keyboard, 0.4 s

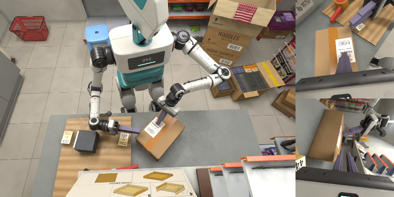R -46 979 293, 99 5 -15, 5 -100 -1, 14. L 77 996 353, -34 86 -38, -74 0 67, 0. Base. Camera 1124, 1 89 46, 100 -1 0

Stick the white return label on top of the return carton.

R> a14 r11 w3 L> a18 f10 s21
